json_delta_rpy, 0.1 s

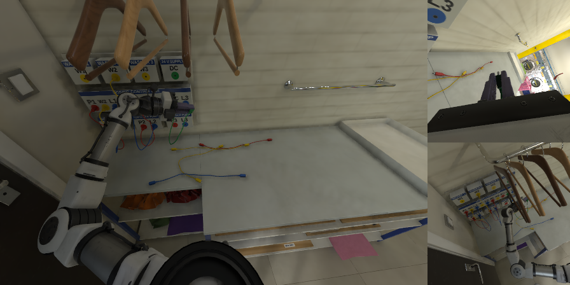R 802 31 314, 36 -88 -32, -20 -41 89, 12. Base. Camera 253 -9 609, 74 -8 -67, -11 -99 0

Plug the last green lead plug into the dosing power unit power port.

{"arm": {"position": {"x": 2.9, "y": 14.6, "z": 14.4}, "rotation": {"roll": -4.0, "pitch": 1.6, "yaw": 4.4}, "grip": 0.07}}
